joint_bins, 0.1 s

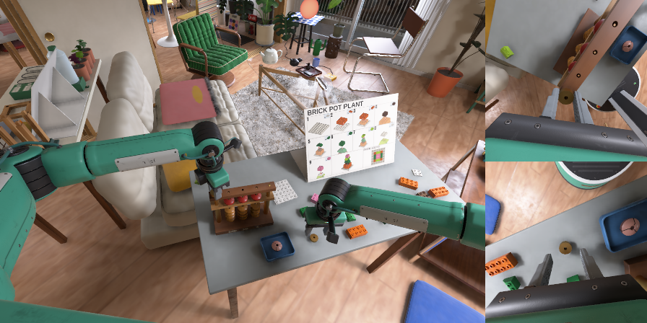R joints 62 40 -97 97 -115 69 -127, 524 -189 816, -1 1 -100, -18 98 1, 50. L joints 66 37 -82 105 -110 88 17, 543 144 960, 0 0 -100, -77 -64 0, 26. Torso joints 759. Base. Head 7 47. Camera 135 9 1549, 67 8 -74, 12 -99 0

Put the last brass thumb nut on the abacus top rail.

128 128 128 128 128 128 128 117 131 128 124 128 130 126 89 0 128 128 128 128 128 128
